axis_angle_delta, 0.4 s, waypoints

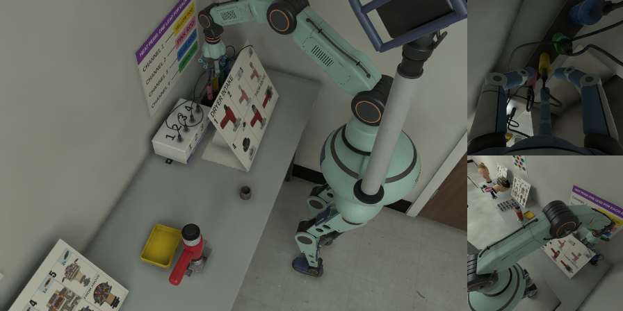R 615 -170 139, -2 1 -100, -99 -11 2, 37, tips 0 -27 146, 22 13 146, -22 13 146. Base. Camera 53 960 1276, 23 -54 -81, -92 -39 0

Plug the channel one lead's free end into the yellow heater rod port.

position: 0.0 0.0 7.4; rotation: -0.54 0.84 0.06 0.5; gripper: 3.8; thumb: 0.0 0.1 0.1; index: 0.2 0.1 0.0; middle: 0.0 0.0 0.1
base: 0.0 0.0 0.0
